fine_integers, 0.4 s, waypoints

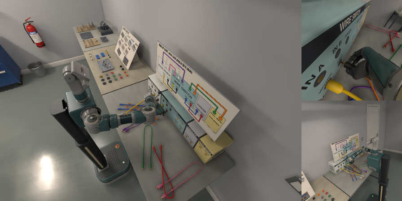R 629 -94 903, 42 2 -91, 5 -100 0, 16, tips 17 29 124, 23 61 125, 3 59 124, -10 43 56, -22 42 51. Base. Camera 150 -724 1979, 31 57 -76, 88 -48 1
62894,-9442,90258,-30572,-724,-6655,1645,1706,2858,12405,2319,6119,12508,281,5887,12363,-1002,4303,5569,-2203,4187,5063,0,0,0

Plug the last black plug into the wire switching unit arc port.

63722,-9210,90214,-30536,-858,-6768,128,1560,6763,10503,2047,4166,11662,507,4077,11320,-1016,4327,5563,-2167,4187,5054,-1,1,3
